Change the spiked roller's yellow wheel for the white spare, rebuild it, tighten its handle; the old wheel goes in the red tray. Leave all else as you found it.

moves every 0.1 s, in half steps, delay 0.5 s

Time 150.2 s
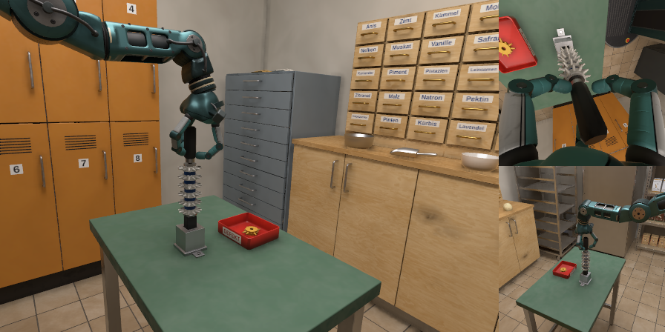C513 R466535426470595497405470492033t500475636i521512636m479512636e415468385

Rt500512493i485491488m516491488
Rt500511493i486492489m514492489
Rt500510494i487492490m513492490
R497498499500504500500t500509494i488493491m512493491
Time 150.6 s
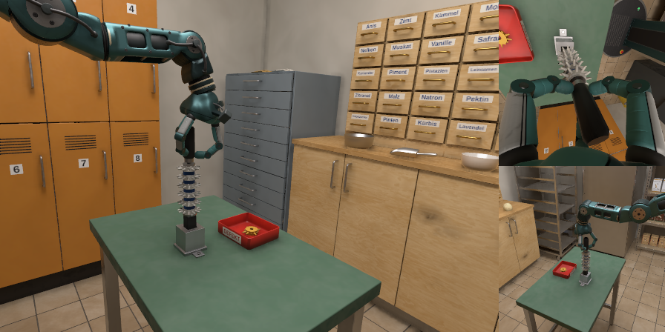C513 R466535425471596494406471481025t500478636i517510636m482510635e414469385

R497498499500524500500t500509495i489493492m511493492
R497498499501550502500
R497498499501582502500i489494492
R499498498499608503500t500508495m510493492
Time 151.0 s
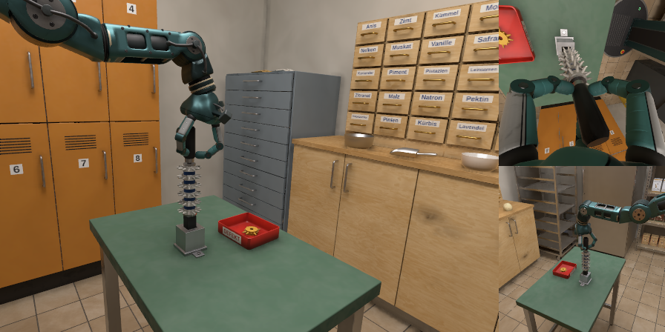C513 R466535425472596494406471481024t500478635i517510635m483510635e414469385

R500498500499620503500i490494492
R501498502500622500500t500509495i489493491m511493492
R499498503500624500500t500508496i490493492m510493493
R499498503500624500500t500509495i489493491m511493492
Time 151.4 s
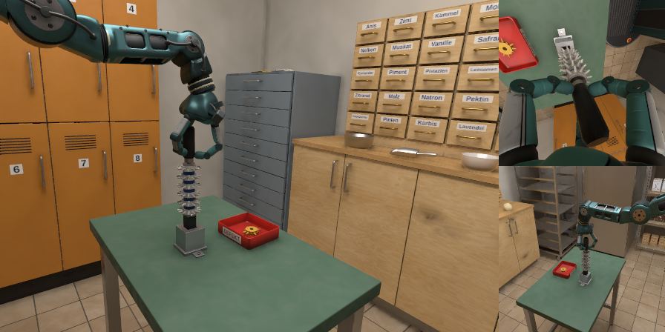C513 R466535426471596502404471504024t500478635i517510635m483510635e414470385

R501498502501622502500t500508495i490493492m510493492
R501498502501622502500t500510494i487492490m513492490
R502498499500622500500t500513493i484490488m515490488
R502498499500624500500t500513492i484490486m516490487
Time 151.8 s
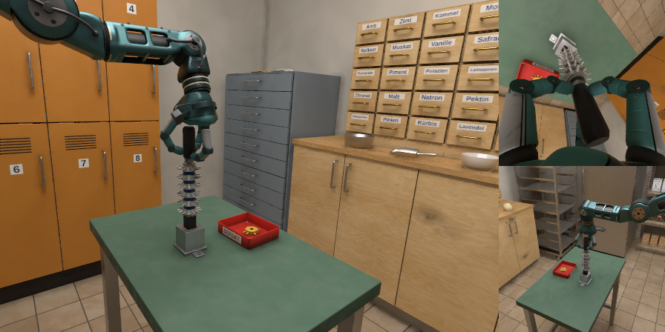C513 R466535426482596523440471575024t500478635i517510635m483510635e415468385

R502498499502624499500m516490487
R502498499502622499500i484490487m516490488
R502498499502610499500
R503498498502598499500
